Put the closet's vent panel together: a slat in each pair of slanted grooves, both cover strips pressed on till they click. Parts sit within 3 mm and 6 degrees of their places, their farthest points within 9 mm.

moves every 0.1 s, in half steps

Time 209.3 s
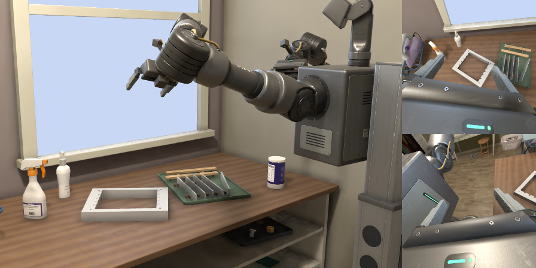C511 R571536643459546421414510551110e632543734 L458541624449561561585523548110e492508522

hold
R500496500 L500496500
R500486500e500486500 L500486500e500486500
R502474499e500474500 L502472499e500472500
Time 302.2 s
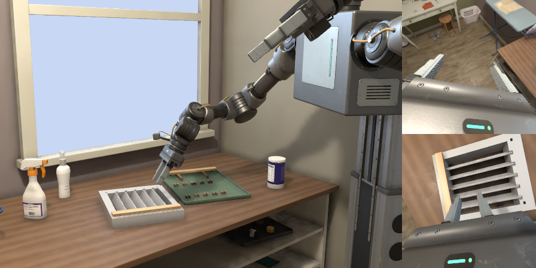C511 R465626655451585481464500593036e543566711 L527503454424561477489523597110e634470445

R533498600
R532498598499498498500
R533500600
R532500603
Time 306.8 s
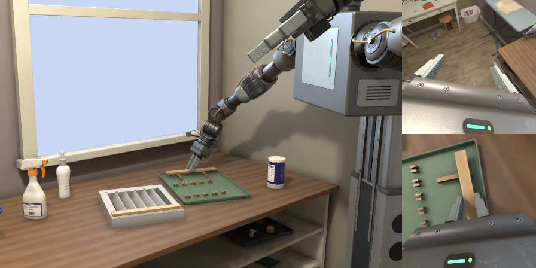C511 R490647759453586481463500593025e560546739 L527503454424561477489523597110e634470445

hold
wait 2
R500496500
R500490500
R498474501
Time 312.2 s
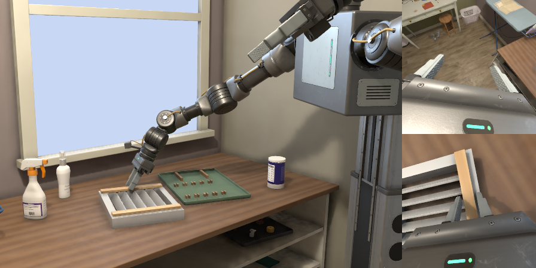C511 R434642683453586482464500593035e523556700 L527503454424561477489523597110e634470445

hold
R500494500
R503490500
R504488502
R504488502
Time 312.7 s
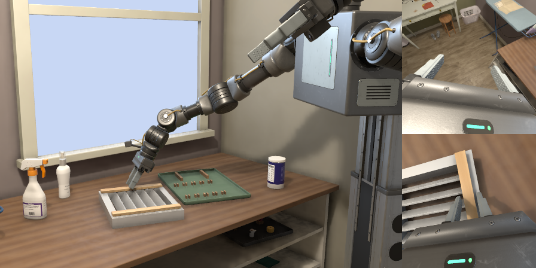C511 R434641683453586482464500593035e524556702 L527503454424561477489523597110e634470445

hold
R502498499
hold
R500500500500500500465
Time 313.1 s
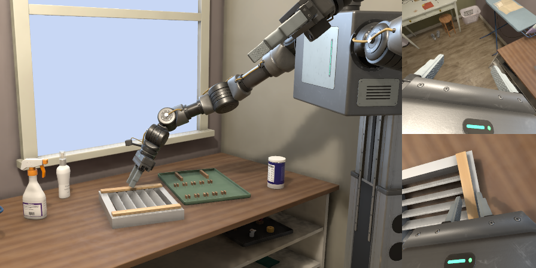C511 R435640683453586482464500593035e525556702 L527503454424561477489523597110e634470445

hold
hold
hold
hold
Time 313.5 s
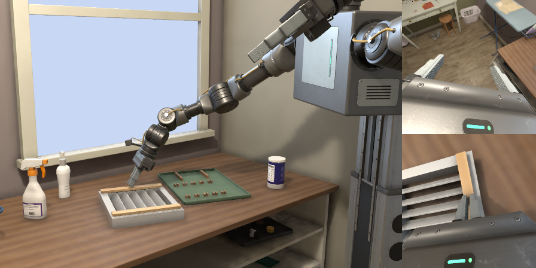C511 R435640683453586482464500593000e525556702 L527503454424561477489523597110e634470445

hold
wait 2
R500502500
R500508500
R500512500
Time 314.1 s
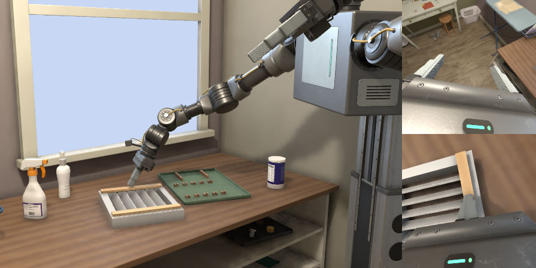C511 R435641683453586482464500593000e524556702 L527503454424561477489523597110e634470445

R500514500
R502520499
R502526499
R503530500500500497500
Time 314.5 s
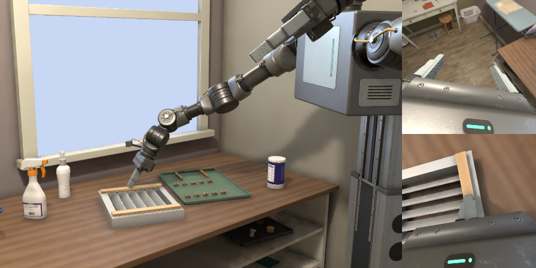C511 R434641683451585482464500593000e524556701 L528503454424561477489523597110e634470445

R503532500
R503532500
hold
hold
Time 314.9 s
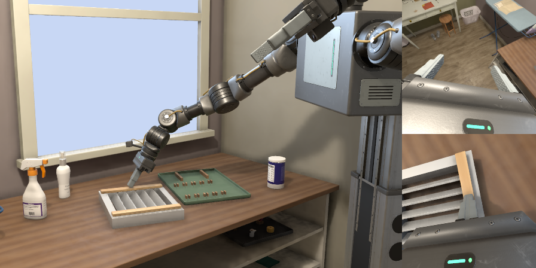C511 R434641683451585482465500593000e524556700 L529503453424561477489523597110e634470445

R501516502500500497500
R501502502
R501494502500500500500
R500484500
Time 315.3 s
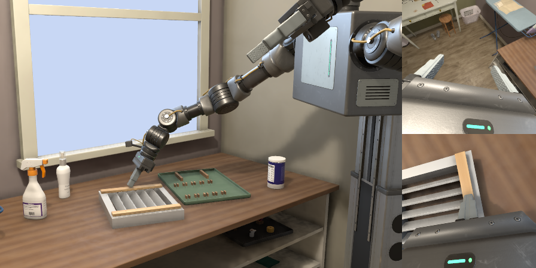C511 R434641684452586482465500593000e525556703 L527503454424561477489523597110e634470445

R502466499
R503448500500500500540e512490526
R510432503500500500540
R517422507500500500540
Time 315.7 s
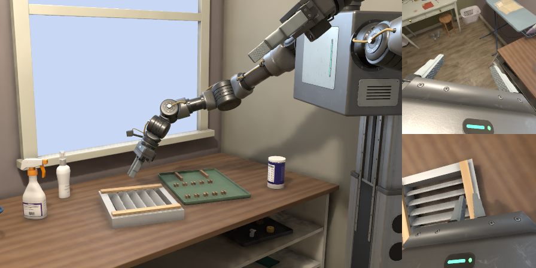C511 R436628684451585482465499594025e528554709 L527503454424561477489523597110e634470445

R534420513500500500540
R546426516499500498528
R546438516
R534454513
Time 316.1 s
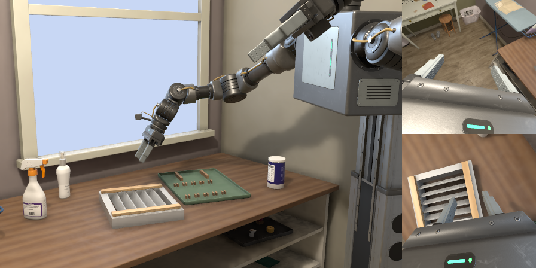C511 R444614687451585482465500594060e535549721 L527503454424561477489523597110e634470445

R519474506
R507488503
R504496502
hold
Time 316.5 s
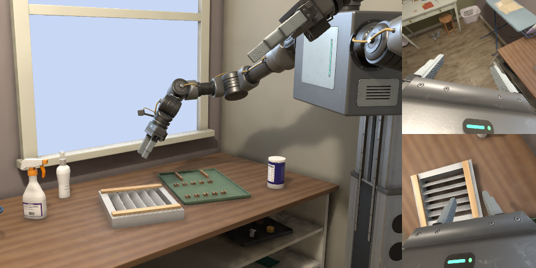C511 R446611688452586482465500594060e537547724 L527503454424561477489523597110e634470445

hold
hold
R499502498
hold
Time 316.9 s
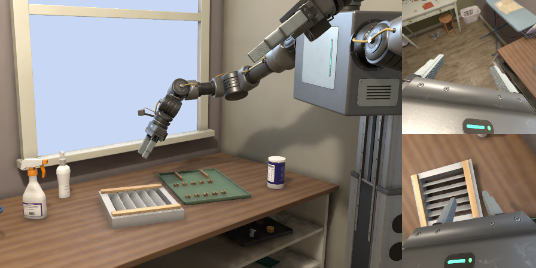C511 R446611688452586482465500594060e537547724 L527503454424561477489523597110e634470445

hold
hold
hold
hold
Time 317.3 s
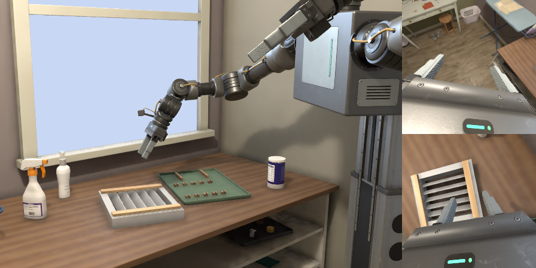C511 R446611688452586482465500594060e537547724 L527503454424561477489523597110e634470445

hold
hold
hold
hold
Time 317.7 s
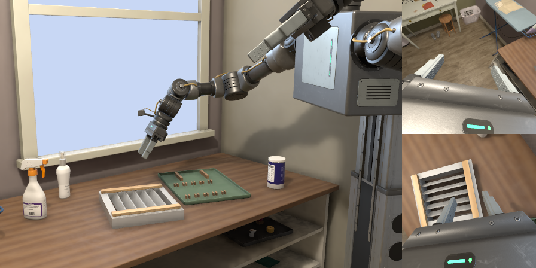C511 R446611688452586482465500594060e537547724 L527503454424561477489523597110e634470445

done
